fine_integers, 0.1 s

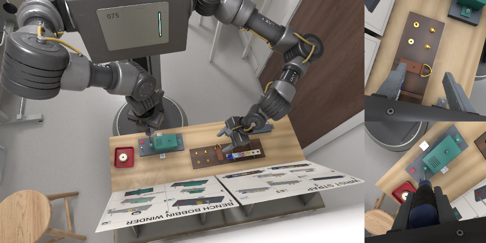R 384 -26 201, 0 0 -100, 54 84 0, 29. L 461 266 93, 2 -42 -91, -100 -3 0, 60. Base. Camera 753 -26 1002, -41 15 -90, 24 97 5
38423,-2615,20144,-8768,-30147,23,2888,46125,26563,9261,20105,-19594,4478,5956,0,0,0

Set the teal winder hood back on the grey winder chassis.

38436,-2600,18930,-8798,-30165,-8,146,46070,26577,9281,20105,-19594,4486,5956,0,2,1
